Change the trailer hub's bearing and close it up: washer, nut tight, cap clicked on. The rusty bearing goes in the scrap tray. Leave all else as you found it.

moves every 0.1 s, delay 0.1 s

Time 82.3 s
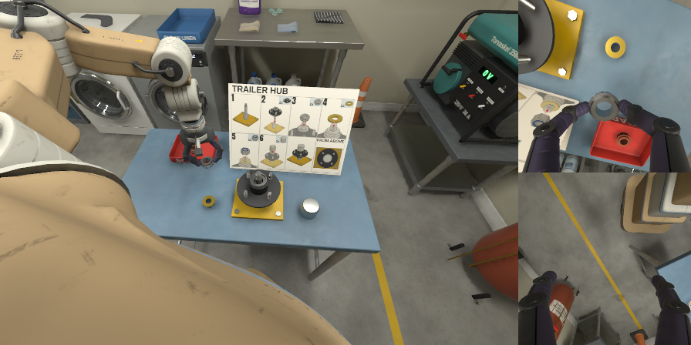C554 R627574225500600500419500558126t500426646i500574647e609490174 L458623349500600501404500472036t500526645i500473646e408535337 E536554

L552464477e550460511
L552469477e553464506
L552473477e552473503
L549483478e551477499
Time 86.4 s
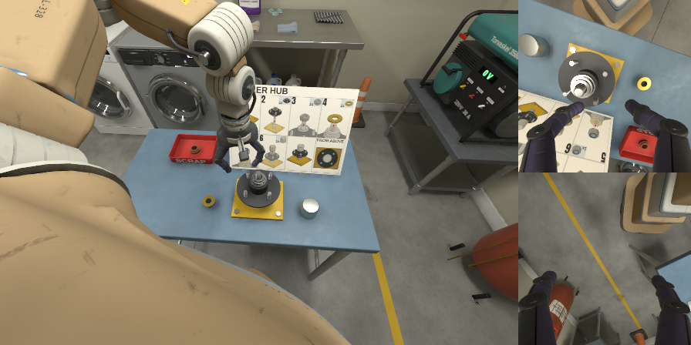C554 R626574225499600500419499558126t500426646i500574647e609490174 L483608332501600500404501472055t500536646i500464647e438516342 E536554

L446530494e455521495
L455538495
L463543496
L472544496e478537496
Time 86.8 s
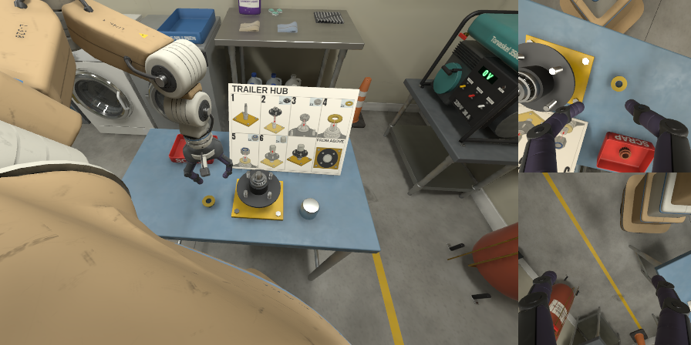C554 R627574225499600500419499558126t500426646i500574647e609490174 L462621330501600500404500472055t500536646i500464647e418525340 E536554

Re500498501 L482541497e485535496
L488537498e493527497
L494530499e498521498
L497521499e498514499
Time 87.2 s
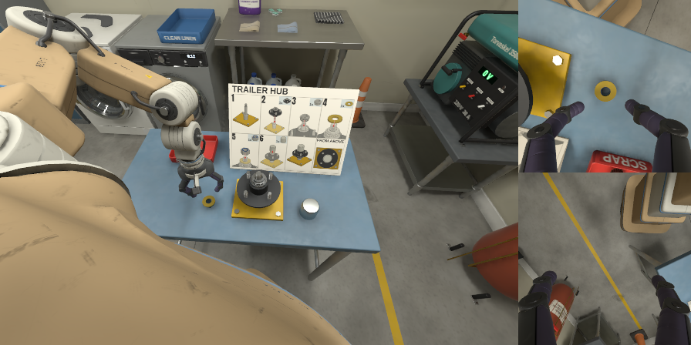C554 R627574225499600500419499558126t500426646i500574647e609490174 L455638329500600500404500472055t500536646i500464647e411538339 E536554

L498514499e498509499
L499509499e500507499
L500506499
hold
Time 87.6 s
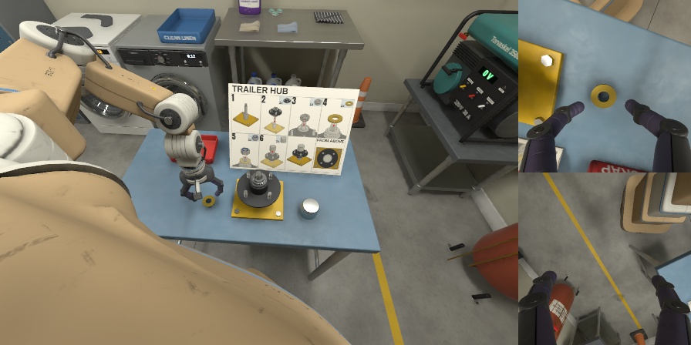C554 R627574225499600500419499558126t500426646i500574647e609490174 L454643329500600500404500472055t500536646i500464647e411543338 E536554

L500501500500499500500
hold
hold
L500511499
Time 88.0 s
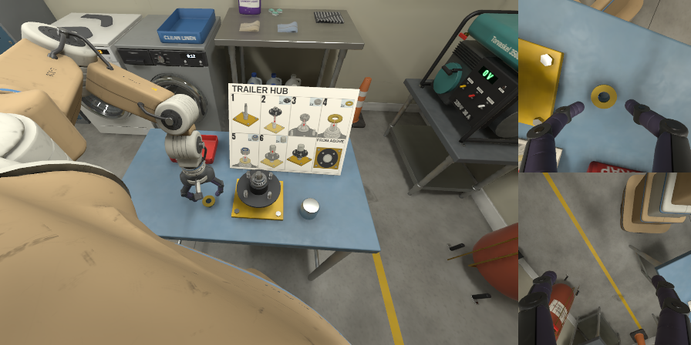C554 R627574225500600500419499558126t500426646i500574647e609490174 L454644329500600500404500471055t500536646i500464647e411544338 E536554

L501520499
L500520498
L499514499
L499508499
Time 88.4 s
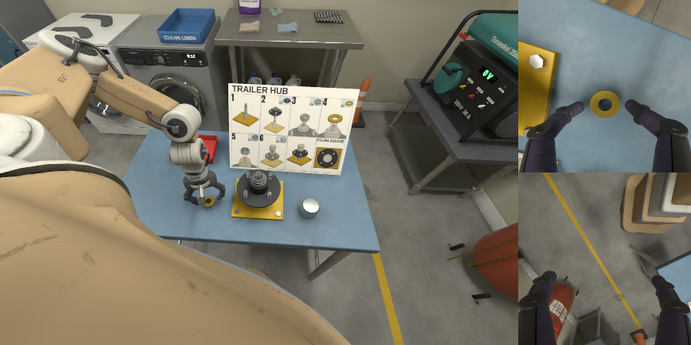C554 R627574225499600500419499558126t500426646i500574647e609490174 L455650329500600500404500471055t500536646i500464647e413547339 E536554

hold
hold
hold
Lt500488500i500512500
L500501499500501500500
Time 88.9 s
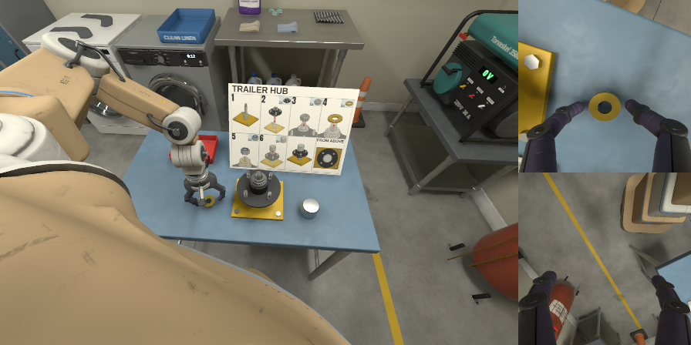C554 R627574225499600500419499558126t500426646i500574647e609490174 L455651329500600500404500471054t500536646i500465647e413548339 E536554

Lt500498500i500503500
Lt500496499i500508498
L499500500t500491497i500514496
Lt500488497i500517495
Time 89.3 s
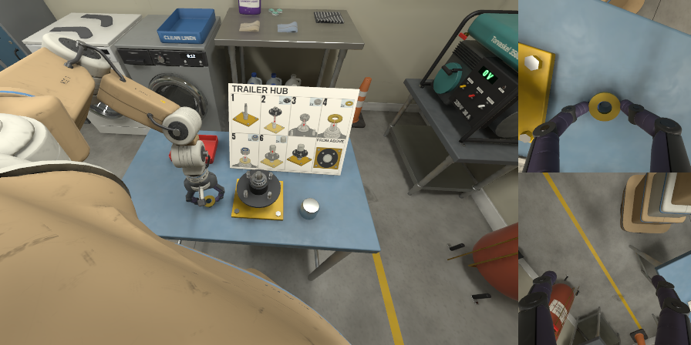C554 R627574225499600500419499558126t500426646i500574647e609490174 L455651329500600500404500472038t500528646i500473646e414548339 E536554

hold
Lt500489497
L500500499i500516496
L500497499
L499492499
